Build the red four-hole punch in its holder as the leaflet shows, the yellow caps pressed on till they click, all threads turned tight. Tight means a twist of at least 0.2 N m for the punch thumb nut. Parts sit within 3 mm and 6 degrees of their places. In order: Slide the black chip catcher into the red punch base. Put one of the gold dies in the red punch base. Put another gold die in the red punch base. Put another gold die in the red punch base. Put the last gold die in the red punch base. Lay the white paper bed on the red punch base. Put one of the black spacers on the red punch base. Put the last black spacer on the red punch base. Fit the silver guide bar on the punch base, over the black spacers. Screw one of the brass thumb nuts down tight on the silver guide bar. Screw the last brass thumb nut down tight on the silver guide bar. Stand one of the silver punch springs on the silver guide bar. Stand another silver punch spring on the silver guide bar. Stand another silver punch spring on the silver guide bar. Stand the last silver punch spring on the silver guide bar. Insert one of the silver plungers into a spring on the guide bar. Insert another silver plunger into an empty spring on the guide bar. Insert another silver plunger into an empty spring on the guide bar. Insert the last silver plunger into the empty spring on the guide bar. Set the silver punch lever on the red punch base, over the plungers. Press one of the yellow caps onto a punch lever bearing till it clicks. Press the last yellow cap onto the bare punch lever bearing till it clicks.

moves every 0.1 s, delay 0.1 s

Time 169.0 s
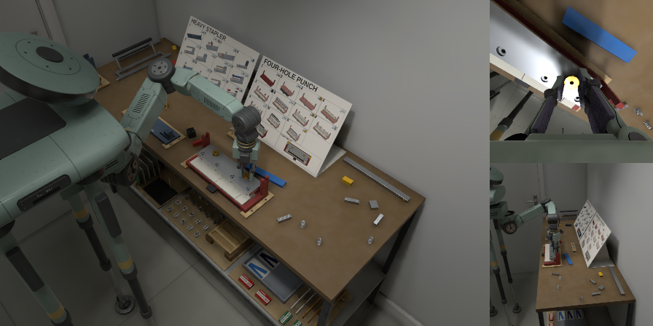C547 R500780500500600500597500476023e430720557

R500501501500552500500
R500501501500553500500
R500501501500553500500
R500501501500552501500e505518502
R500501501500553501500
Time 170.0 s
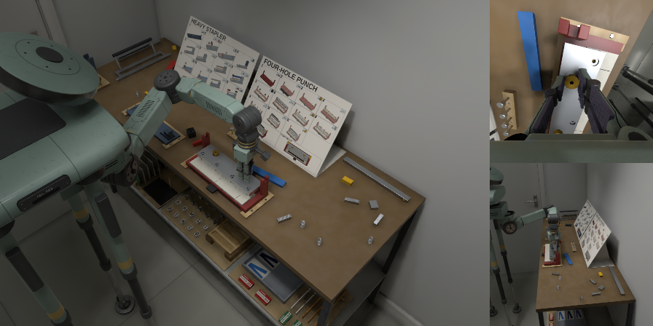C547 R500780500500600499438500421023e433732559

R500501501500552500500e498494500
R500501501500552500500
R500501501500552500500
R500501501501552500500e498495500
R500501501501553500500
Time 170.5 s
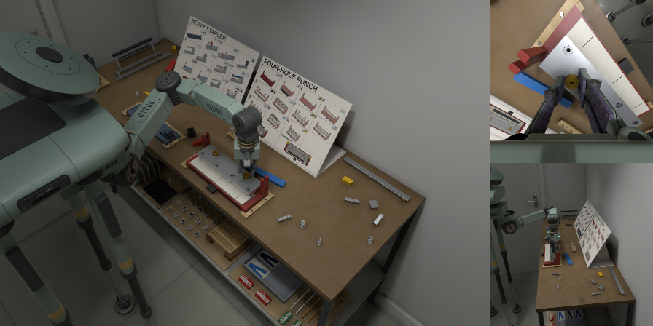C547 R500780499500600499401500510023e434734559

R501501501500552500500
R501501501500552500500e499500501
R501501501500553499500e497492500
R500501501500552499500
R500501501500553500500
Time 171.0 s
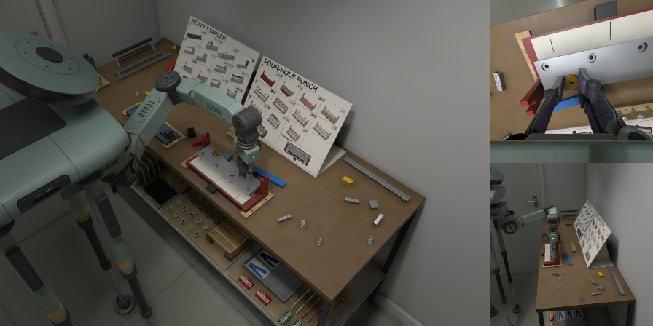C547 R500780499500600500455500589023e433732559

R500501501500553500500
R500501501500552499500
R501501500500541499500
R501501500500520500500
hold
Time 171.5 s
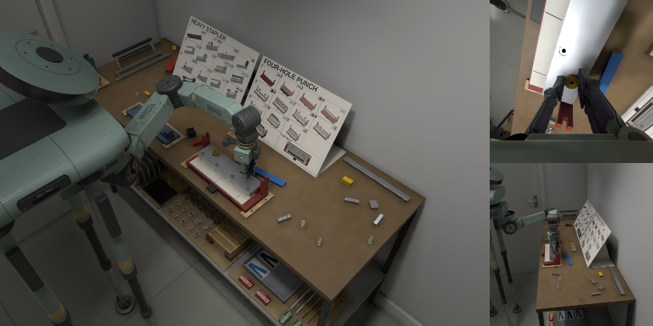C547 R500780500500600500545500589023e435737559

hold
R501501500500500500510
hold
hold
hold
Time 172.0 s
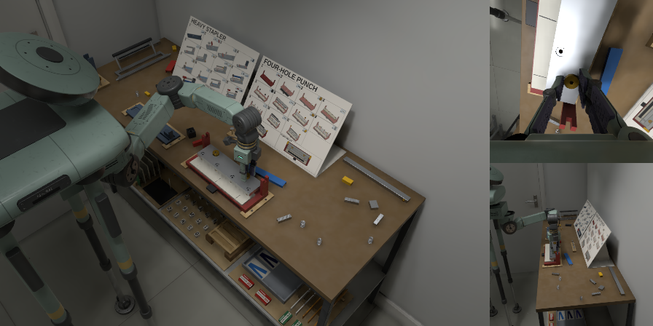C547 R500780500500600500549500587029e435738559

R500500500500496500500
R500500500500477500500
R500500500500458500500
R500499500500450500500
R500500500500448500500
